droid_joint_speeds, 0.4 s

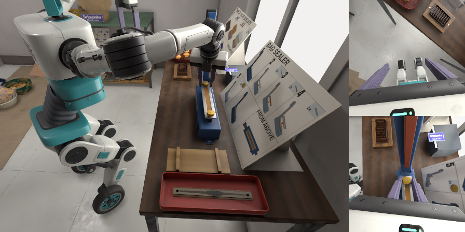R joints 5 111 -5 100 -59 66 -28, 445 -457 98, 32 21 -92, 54 -84 0, 33. L joints 127 13 -92 90 -54 97 -102, 373 6 210, 0 0 -100, 0 -100 0, 128. Torso joints 214. Base. Camera -115 -870 504, 51 55 -66, 74 -67 1

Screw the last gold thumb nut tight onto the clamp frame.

[0.03, 0.02, -0.03, 0.03, -0.01, -0.03, 0.09, 0.87, 0.00, 0.00, 0.00, 0.00, 0.00, 0.00, 0.00, 0.00, 0.000, 0.000, 0.000, 0.000]
